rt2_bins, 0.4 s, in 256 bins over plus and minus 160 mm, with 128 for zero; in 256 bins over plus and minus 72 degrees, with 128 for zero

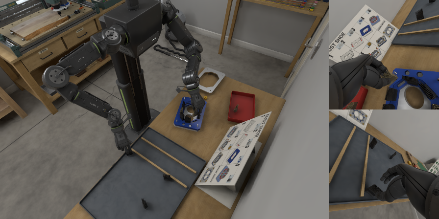R 324 -472 938, 0 0 -100, 86 -51 0, 30, tips 13 18 105, 20 60 105, 5 61 106, -8 34 56, -18 33 50. L 508 -85 970, 0 0 -100, -90 44 0, 5, tips 13 -29 104, 20 -47 105, 5 -46 106, -8 -33 50, -18 -33 45. Base. Camera 823 -736 1873, -41 48 -78, 80 59 -5

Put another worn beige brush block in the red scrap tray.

0 128 128 128 128 128 128 160 128 128 128 128 128 128 128 128 128 128 128 128 128 128 128 131 134 128 128 128 129 255 128 128 128 128 128 128 128 129 127 128 127 127 128 128 127 128 128 128
